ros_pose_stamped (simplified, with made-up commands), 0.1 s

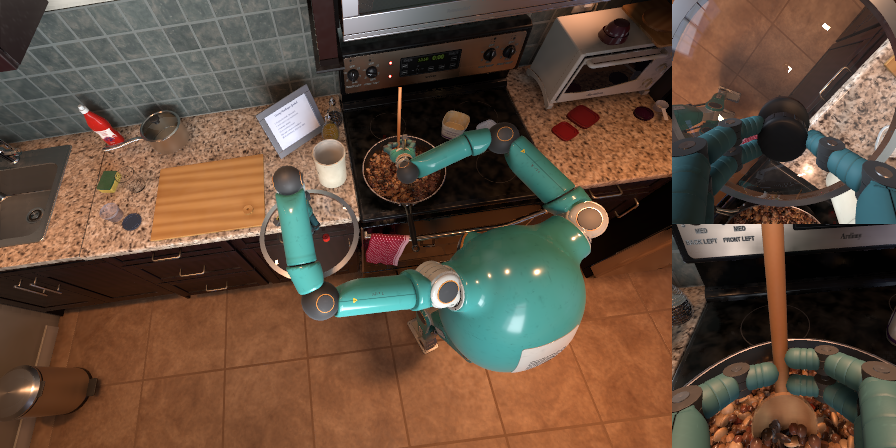R 621 49 112, 83 -33 -45, -36 -93 2, 4, tips 0 -13 130, 12 9 131, -12 9 130. L 377 500 243, -1 -1 -100, 93 37 -1, 33, tips 0 26 145, 12 -24 146, -12 -24 146. Base. Camera -85 507 1124, 43 -9 -90, -37 -93 -8
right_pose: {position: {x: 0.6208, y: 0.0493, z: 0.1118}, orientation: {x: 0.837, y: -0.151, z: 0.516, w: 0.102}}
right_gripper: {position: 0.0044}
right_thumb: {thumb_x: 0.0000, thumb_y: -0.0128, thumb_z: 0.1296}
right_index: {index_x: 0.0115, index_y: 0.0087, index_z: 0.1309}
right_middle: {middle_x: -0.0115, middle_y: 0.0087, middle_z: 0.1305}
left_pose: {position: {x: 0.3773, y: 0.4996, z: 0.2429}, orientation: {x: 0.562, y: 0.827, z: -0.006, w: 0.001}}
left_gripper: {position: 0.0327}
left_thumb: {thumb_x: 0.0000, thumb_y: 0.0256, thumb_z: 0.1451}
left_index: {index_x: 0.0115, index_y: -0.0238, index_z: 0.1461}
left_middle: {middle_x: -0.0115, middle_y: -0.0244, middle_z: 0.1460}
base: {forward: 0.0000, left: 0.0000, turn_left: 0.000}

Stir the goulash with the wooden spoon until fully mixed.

right_pose: {position: {x: 0.6435, y: -0.0010, z: 0.1238}, orientation: {x: 0.838, y: -0.144, z: 0.517, w: 0.098}}
right_gripper: {position: 0.0000}
right_thumb: {thumb_x: 0.0000, thumb_y: 0.0042, thumb_z: 0.1167}
right_index: {index_x: 0.0115, index_y: -0.0057, index_z: 0.1215}
right_middle: {middle_x: -0.0115, middle_y: -0.0063, middle_z: 0.1197}
left_pose: {position: {x: 0.3768, y: 0.4990, z: 0.2457}, orientation: {x: 0.562, y: 0.827, z: -0.005, w: 0.000}}
left_gripper: {position: 0.0179}
left_thumb: {thumb_x: 0.0000, thumb_y: -0.0039, thumb_z: 0.1328}
left_index: {index_x: 0.0115, index_y: 0.0000, index_z: 0.1363}
left_middle: {middle_x: -0.0115, middle_y: -0.0005, middle_z: 0.1370}
base: {forward: -0.0001, left: 0.0000, turn_left: 0.000}
